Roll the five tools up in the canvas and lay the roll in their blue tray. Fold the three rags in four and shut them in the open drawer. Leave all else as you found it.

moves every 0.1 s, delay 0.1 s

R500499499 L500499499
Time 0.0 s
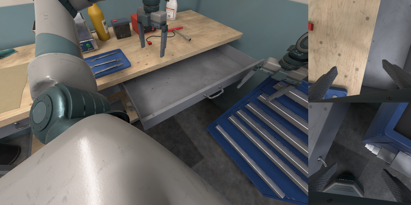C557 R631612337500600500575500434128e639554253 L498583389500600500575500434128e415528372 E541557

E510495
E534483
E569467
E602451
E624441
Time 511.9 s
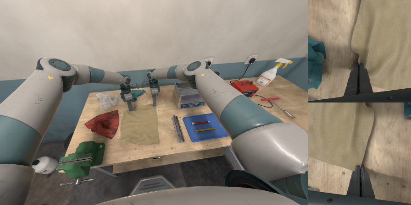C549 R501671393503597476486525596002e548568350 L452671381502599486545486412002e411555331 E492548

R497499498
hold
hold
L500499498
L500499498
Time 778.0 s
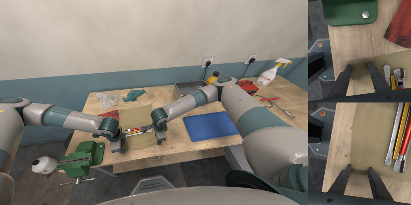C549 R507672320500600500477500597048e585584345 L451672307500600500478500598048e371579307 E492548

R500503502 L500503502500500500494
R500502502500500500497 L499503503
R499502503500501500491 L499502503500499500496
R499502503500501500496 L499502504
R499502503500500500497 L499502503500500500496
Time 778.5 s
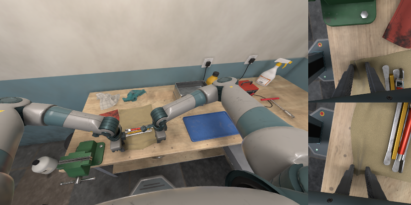C549 R506672321500600500477500597031e585584345 L451672308500600500478500598033e371578307 E492548

R500502504 L499502504500500500500
R500502503500500500497 L499502504500500500496
R500502504 L499502504
R500502503500500500495 L499502503500500500496
R500502504 L499502503
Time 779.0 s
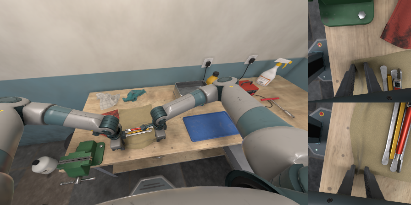C549 R506672323500600500478500598020e585583345 L451672310500600500478500598021e371578307 E492548

R500502503500500500496 L499502503500500500496
R499502504 L499502504
R499502503500500500495 L499502504500500500495
R499502504 L499502504
R500502504500500500497 L498502503500500500495
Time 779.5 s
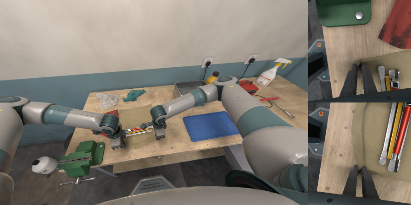C549 R506672324500600500478500597012e585583345 L450672311500600499478501598013e370577307 E492548

R500502504 L498503503
R500503503500500500495 L498503503501500500495
R500502502500500500495 L499502502501500500495
hold
hold
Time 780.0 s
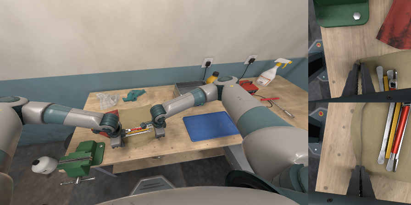C549 R505672325500600500477500597003e585583345 L450672312500600500478500598008e370577307 E492548

R500502500 L500503500
hold
hold
hold
L500502500
hold
hold
L500503500
hold
hold
L500502500
R500503500
hold
L500503500
R500502499
hold
hold
L500502500
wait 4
L500503499
hold
hold
R500503500
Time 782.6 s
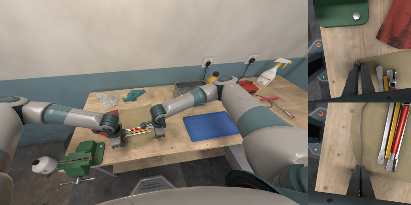C549 R505672325500600500477500597003e585583345 L450672312500600500478500598008e370577307 E492548

hold
L500502499
R500502499
hold
L500503500
hold
hold
hold
L500502499
hold
R500503499
hold
R500502499 L500503499
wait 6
R500503500 L500502499
hold
R500502499
L500503500
hold
hold
hold
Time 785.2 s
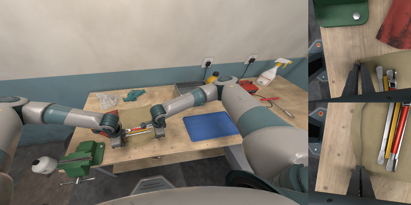C549 R505672325500600500477500597003e585583345 L450672312500600500478500598008e370577307 E492548

R500499501 L499500501499499500500
R500497502498501500500 L498497502498499499500
R500493504497501499500 L498493504497499499500
R500489504496501499500 L497490504496500499500
R500487504495500499500 L498487505495500499500
R501488505494500499500 L498487505495500499500
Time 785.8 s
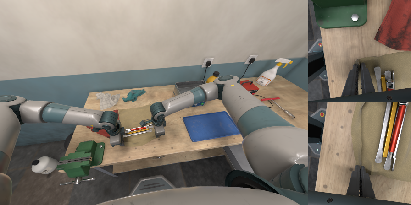C549 R505670326501600497478503598003e585581345 L449670313501600496478504597008e370575306 E492548

R501490506494500498500 L498488506494500499500
R500491507494500498500 L497490506493500498500
R499492507493500498500 L497491508493500498500
R499492508492500498500 L497491508492500498500
R499493508491500498500 L497492509491500498500
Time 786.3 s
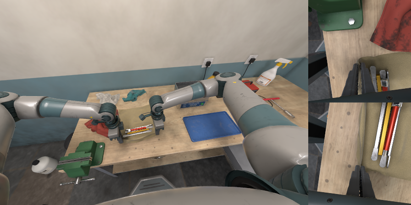C549 R505666329503599488478512597003e585578346 L448666316503599487478513597008e368571306 E492548

R499493509490500498500 L496493510490500498500
R499494509490500498500 L496494510490500498500
R499495510490500498500 L497495510490500498500
R499497509490500498500 L497496510490500498500e507497507
R498499510490500498500 L497498511490500498500e509500508
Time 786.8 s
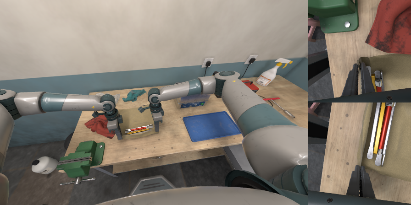C549 R505664333506597474479526594003e583577347 L446663320506596474478527594008e369569307 E492548

R499501510490500497500 L496500512490500498500
R498502511490500497500 L496502513490500498500
R498502511490500497500 L496503512490500498500
R498502510490500498500 L497503512490500498500
R499502508491500498500 L497503510491500498500
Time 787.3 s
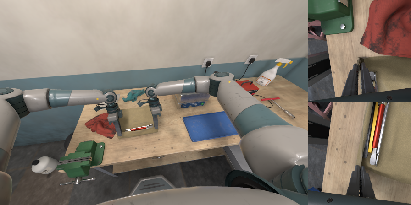C549 R504664337509592462480539590003e578579347 L445663325509592461479540589008e372570310 E492548

R499502506493500499500 L498502508493500498500
R500501504496500499500 L499500504496500499500
hold
L500499499
hold
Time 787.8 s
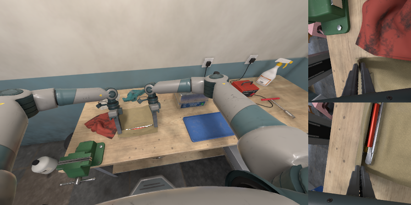C549 R503665341511587452481550585003e574581347 L444664329511587451481550584008e376573311 E492548

hold
hold
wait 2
R502499499
Re498497501
hold
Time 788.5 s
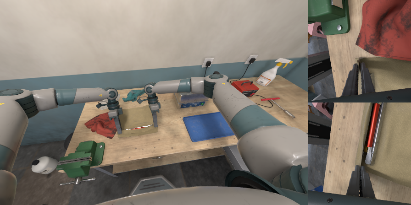C549 R503665341511587452481549585003e573581347 L444664329511587451481550584008e376573312 E492548

hold
hold
R501500501502500500500 L500500501501500501500
R501500503503500500500 L500502502503500501500
R501501505505500501500 L500503504505500501500
R501501506506500502507 L499503504506500502504
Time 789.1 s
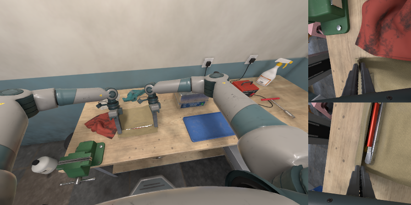C549 R504665341511588453481548586003e574580347 L444665329511587452480549585008e376573312 E492548

R500502505507500502500 L499502504508500502500
R500501504508500502509 L499502504508500502505
R500502504509500502500 L500502504510500502500
R500502504510500502508 L500502504510500502509
R500502504511500502500 L500501504511500503500
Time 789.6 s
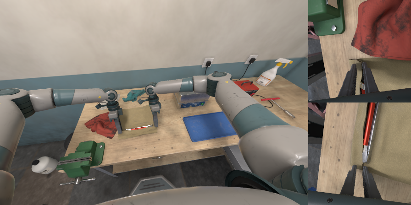C549 R503666344509592462480539590018e576579347 L443666331509592462479539590017e374572311 E492548

R500502504511500503509 L500501504511500503509
R500502504511500503500 L500502504511500503500
R500502505511500503500 L500502504511500502500
R499502505511500502500 L500502505511500502500e498496499
R499503505511500502500 L500503506511500502500e499495500
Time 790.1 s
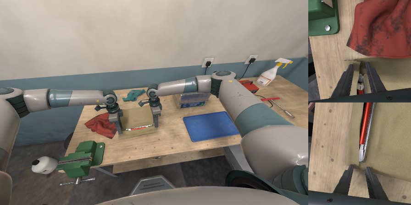C549 R503667346505597477479524595035e580577347 L443667333505597476478524595035e372570309 E492548

R499504505510500502500 L500504506510500503500
R499504505510500503500 L500504505510500502500
R499504506509500503500e503497500 L500503506508500502500
R499503506507500502497e501499500 L499503506507500501497
R499501508505500501500e498497501 L499502507505500501497
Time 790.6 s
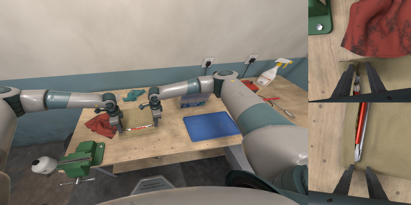C549 R503669348502600491478509597035e582576347 L443669336502600491477509597035e371568309 E492548

R498501509504500501496e498501500 L499501508504500501500
R498500510 L499500510503500501500
R498500511502500501500 L499500512503500501497
R498500512502500501500 L499500513
R498500513502500500496 L498500513
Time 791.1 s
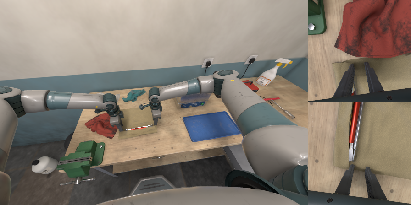C549 R502670353501600497478503598031e582576347 L442670340501600497477503597029e371569309 E492548

R498500514502500500500 L498500513502500500500
R498499514502500500500 L498499513502500500496
R498499514 L498499514
R498499513501500501496 L499499513
R498500512 L499499513501500501500
